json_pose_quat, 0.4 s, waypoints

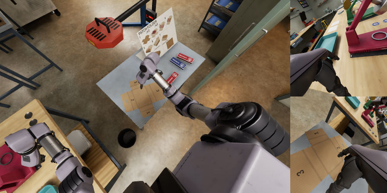R 467 -327 127, 8 -32 -94, 11 94 -31, 69, tips 15 -11 123, 26 103 125, 5 44 75, -11 40 66, -27 37 61. L 573 430 140, 15 -1 -99, 50 -86 9, 71, tips 15 12 123, 26 -105 125, 5 -43 74, -11 -40 66, -27 -37 59. Base. Camera 199 -40 839, 25 -26 -93, -72 -69 0
{"right": {"position": [0.467, -0.327, 0.127], "rotation": [0.049, 0.045, 0.985, -0.160], "gripper": 0.069, "thumb": [0.015, -0.011, 0.123], "index": [0.026, 0.103, 0.125], "middle": [0.005, 0.044, 0.075], "ring": [-0.011, 0.040, 0.066], "little": [-0.027, 0.037, 0.061]}, "left": {"position": [0.573, 0.430, 0.140], "rotation": [0.026, 0.963, 0.260, 0.073], "gripper": 0.071, "thumb": [0.015, 0.012, 0.123], "index": [0.026, -0.105, 0.125], "middle": [0.005, -0.043, 0.074], "ring": [-0.011, -0.040, 0.066], "little": [-0.027, -0.037, 0.059]}, "base": [0.000, 0.000, 0.000]}

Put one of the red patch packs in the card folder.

{"right": {"position": [0.458, -0.366, 0.131], "rotation": [-0.007, 0.175, 0.961, -0.214], "gripper": 0.052, "thumb": [0.015, 0.005, 0.125], "index": [0.024, 0.090, 0.126], "middle": [0.005, 0.044, 0.073], "little": [-0.027, 0.038, 0.059]}, "left": {"position": [0.567, 0.429, 0.138], "rotation": [-0.082, 0.979, 0.110, 0.152], "gripper": 0.072, "index": [0.026, -0.105, 0.124], "middle": [0.005, -0.044, 0.075], "little": [-0.027, -0.037, 0.060]}}
